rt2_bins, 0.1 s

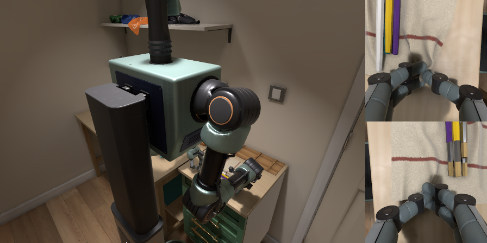R 369 -115 20, 15 34 -93, 99 -2 16, 0, tips 0 0 145, 12 2 147, -12 2 146. L 366 126 17, 13 -30 -95, -99 1 -14, 0, tips 0 3 142, 12 -7 144, -12 -8 144. Base. Camera -309 -472 816, 60 65 -48, 72 -69 -3

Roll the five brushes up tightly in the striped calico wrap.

0 128 128 129 129 125 128 255 128 126 130 128 130 130 128 131 129 128 128 129 126 127 128 255 128 128 128 128 128 128 128 128 128 128 128 128
